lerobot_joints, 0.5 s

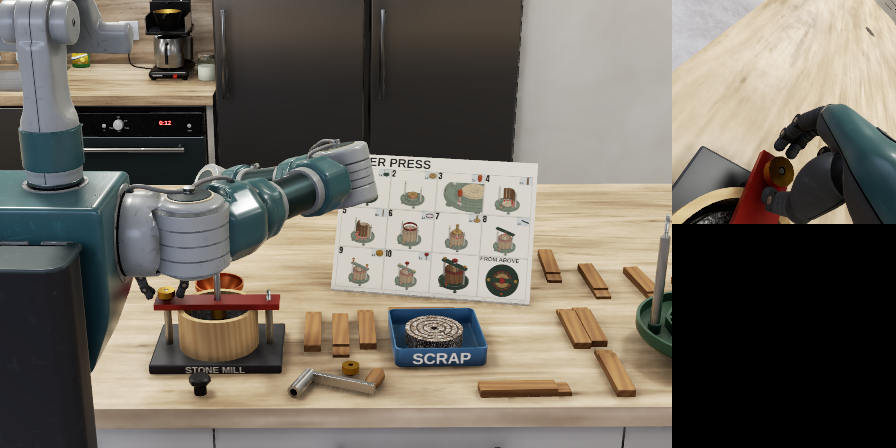R joints 89 37 -106 87 123 -49 -57, 535 -28 129, -3 1 -100, -1 100 1, 39, tips 15 20 124, 24 74 125, 6 74 125, -10 40 66, -21 39 59. Torso joints 835. Base. Camera -1107 -382 879, 94 2 -35, 2 -100 0
{"j1.pos": 89.2, "j2.pos": 36.9, "j3.pos": -106.3, "j4.pos": 87.2, "j5.pos": 123.5, "j6.pos": -48.9, "j7.pos": -56.8, "grip.pos": 41, "thumb_x.pos": 15.4, "thumb_y.pos": 19.5, "thumb_z.pos": 124.3, "index_x.pos": 23.8, "index_y.pos": 73.9, "index_z.pos": 125.1, "middle_x.pos": 5.9, "middle_y.pos": 73.8, "middle_z.pos": 124.9, "ring_x.pos": -9.7, "ring_y.pos": 40.2, "ring_z.pos": 65.7, "little_x.pos": -21.1, "little_y.pos": 38.9, "little_z.pos": 59.4, "t1.pos": 834.9, "forward.pos": 0.0, "left.pos": 0.0, "turn_left.pos": 0.0}

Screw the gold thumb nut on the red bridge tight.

{"j1.pos": 85.7, "j2.pos": 16.6, "j3.pos": -101.8, "j4.pos": 57.1, "j5.pos": 128.0, "j6.pos": -94.9, "j7.pos": -116.3, "grip.pos": 41, "thumb_x.pos": 15.5, "thumb_y.pos": 19.4, "thumb_z.pos": 124.3, "index_x.pos": 23.8, "index_y.pos": 74.0, "index_z.pos": 125.1, "middle_x.pos": 5.9, "middle_y.pos": 73.8, "middle_z.pos": 124.9, "ring_x.pos": -9.8, "ring_y.pos": 40.2, "ring_z.pos": 65.3, "little_x.pos": -20.8, "little_y.pos": 38.9, "little_z.pos": 59.4, "t1.pos": 834.0, "forward.pos": 0.0, "left.pos": 0.1, "turn_left.pos": 0.0}
